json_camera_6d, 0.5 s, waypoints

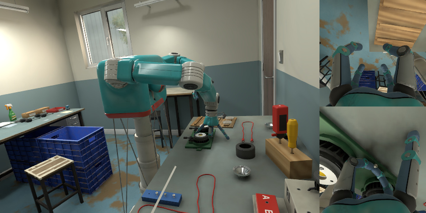R 281 168 1079, 5 97 24, -36 24 -90, 0, tips 0 -6 110, 88 0 115, 0 6 110, -86 0 117. L 299 -65 1441, 12 97 23, 41 16 -90, 64, tips 0 39 123, 39 0 123, 0 -38 123, -39 0 123. Base. Camera 453, -13 -97 -23
{"right": {"position": [0.281, 0.168, 1.079], "rotation": [0.932, 0.047, -0.360, -0.360, 0.243, -0.901], "gripper": 0.000, "thumb": [0.000, -0.006, 0.110], "index": [0.088, 0.000, 0.115], "middle": [0.000, 0.006, 0.110], "ring": [-0.086, 0.000, 0.117]}, "left": {"position": [0.299, -0.065, 1.441], "rotation": [0.906, -0.200, 0.374, 0.407, 0.160, -0.899], "gripper": 0.064, "thumb": [0.000, 0.039, 0.123], "index": [0.039, 0.000, 0.123], "middle": [0.000, -0.038, 0.123], "ring": [-0.039, 0.000, 0.123]}, "base": [0.000, 0.000, 0.000]}

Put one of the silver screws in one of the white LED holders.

{"right": {"position": [0.280, 0.163, 1.078], "rotation": [0.932, 0.047, -0.360, -0.360, 0.243, -0.901], "gripper": 0.000, "thumb": [0.000, -0.004, 0.108], "index": [0.087, 0.000, 0.117], "middle": [0.000, 0.001, 0.107], "ring": [-0.082, 0.000, 0.119]}, "left": {"position": [0.299, -0.065, 1.441], "rotation": [0.906, -0.200, 0.374, 0.407, 0.160, -0.899], "gripper": 0.064, "thumb": [0.000, 0.038, 0.123], "index": [0.039, 0.000, 0.123], "middle": [0.000, -0.038, 0.123], "ring": [-0.040, 0.000, 0.123]}, "base": [0.000, 0.000, 0.000]}
